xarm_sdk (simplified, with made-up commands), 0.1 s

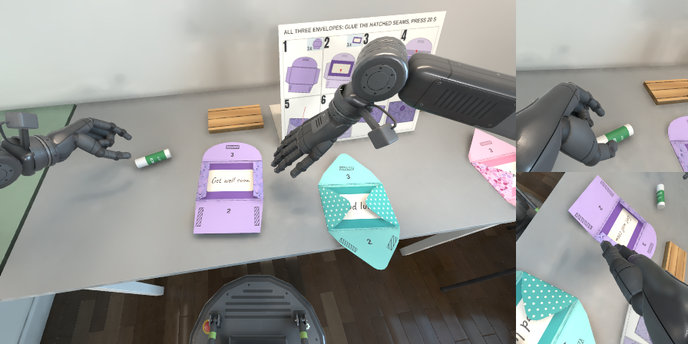R 420 -144 94, -1 -34 -94, 2 94 -34, 30, tips 56 103 75, 27 144 97, 4 153 102, -18 145 97, -40 123 85. L 473 320 94, 20 -62 -75, -96 -27 -4, 26, tips 15 -19 124, 15 -76 125, 6 -44 74, -10 -40 66, -21 -39 59. Base. Head 0 49. Camera 147 1 494, 53 0 -85, 0 -100 0
right.set_servo_cartesian([420.3, -143.6, 93.6, -160.0, -0.3, 178.9])
right.set_gripper_position(265)
right.move_thumb(56.1, 103.4, 74.5)
right.move_index(27.0, 143.8, 96.7)
right.move_middle(4.2, 153.0, 102.2)
right.move_ring(-17.9, 144.7, 97.3)
right.move_little(-40.2, 123.1, 84.8)
left.set_servo_cartesian([473.5, 320.3, 94.5, -177.2, -41.0, -76.2])
left.set_gripper_position(229)
left.move_thumb(15.3, -18.7, 124.1)
left.move_index(15.3, -75.6, 125.4)
left.move_middle(6.4, -43.7, 74.0)
left.move_ring(-10.0, -40.3, 66.1)
left.move_little(-20.9, -38.8, 59.4)
base.move(0.0, 0.0, 0.0)
head.move(-0.1, 48.7)

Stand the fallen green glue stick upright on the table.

right.set_gripper_position(261)
right.move_thumb(56.0, 103.7, 75.4)
right.move_middle(4.1, 152.6, 102.3)
right.move_ring(-17.9, 144.6, 97.4)
right.move_little(-40.3, 123.0, 84.8)
left.set_servo_cartesian([478.4, 322.8, 75.7, -179.4, -44.2, -67.7])
left.set_gripper_position(233)
left.move_thumb(15.4, -18.7, 124.1)
left.move_index(15.3, -74.7, 125.5)
left.move_middle(6.4, -43.7, 73.9)
left.move_ring(-10.1, -40.6, 66.2)
left.move_little(-20.5, -38.7, 59.3)
base.move(-0.1, 0.1, 0.0)
